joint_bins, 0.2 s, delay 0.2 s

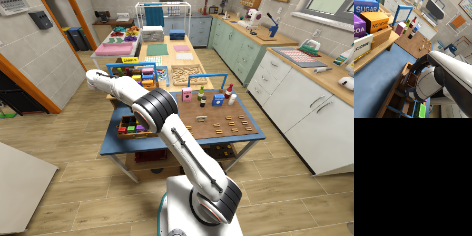R joints -43 42 64 -72 126 90, 572 322 123, 1 -2 -100, 0 -100 2, 52, tips 21 31 176, 33 104 178, 9 104 177, -14 60 79, -31 60 72. Torso joints 484. Base. Camera 18 150 686, 64 -7 -76, -11 -99 0

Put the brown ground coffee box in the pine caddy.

128 128 129 128 127 129 69 128 128 128 128 128 128 128 128 128 128 128 128 128 128 128 128 128 128 128
